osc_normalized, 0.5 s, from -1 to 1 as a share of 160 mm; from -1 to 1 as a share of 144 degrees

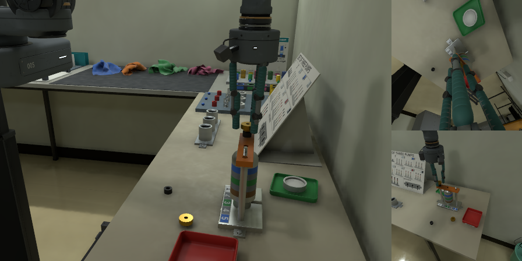R 650 3 185, 0 0 -100, 100 7 0, 36. Base. Camera 658 -694 429, -17 92 -36, 98 18 1

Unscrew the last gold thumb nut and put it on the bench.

[0.000, 0.003, 0.000, 0.001, 0.000, -0.445, 0.44, 0.000, 0.000, 0.000]
